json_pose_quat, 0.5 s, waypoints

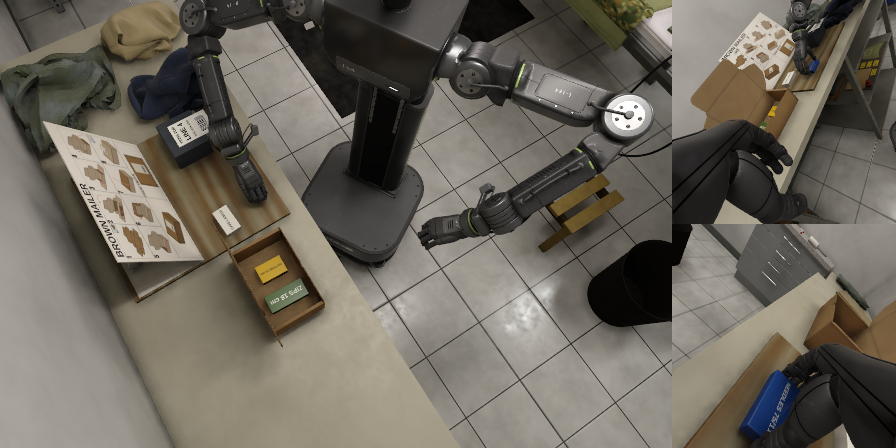R 386 -204 850, 0 0 -100, 48 88 0, 63, tips 13 0 105, 17 78 107, 4 73 105, -10 74 102, -23 74 91. L 350 299 1036, 0 0 -100, -47 88 0, 30, tips 13 -18 104, 18 -61 106, 3 -61 105, -10 -61 102, -23 -63 92. Base. Camera 840 242 2189, -32 -14 -94, -47 88 3
{"right": {"position": [0.386, -0.204, 0.850], "rotation": [0.000, 0.248, 0.969, 0.001], "gripper": 0.063, "thumb": [0.013, 0.000, 0.105], "index": [0.017, 0.078, 0.107], "middle": [0.004, 0.073, 0.105], "ring": [-0.010, 0.074, 0.102], "little": [-0.023, 0.074, 0.091]}, "left": {"position": [0.350, 0.299, 1.036], "rotation": [0.001, 0.243, -0.970, 0.002], "gripper": 0.030, "thumb": [0.013, -0.018, 0.104], "index": [0.018, -0.061, 0.106], "middle": [0.003, -0.061, 0.105], "ring": [-0.010, -0.061, 0.102], "little": [-0.023, -0.063, 0.092]}, "base": [0.000, 0.000, 0.000]}

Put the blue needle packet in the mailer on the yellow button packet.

{"right": {"position": [0.391, -0.200, 0.934], "gripper": 0.049, "thumb": [0.012, 0.008, 0.106], "middle": [0.004, 0.064, 0.104], "ring": [-0.010, 0.073, 0.102]}, "left": {"position": [0.350, 0.300, 1.036], "index": [0.018, -0.060, 0.106]}}
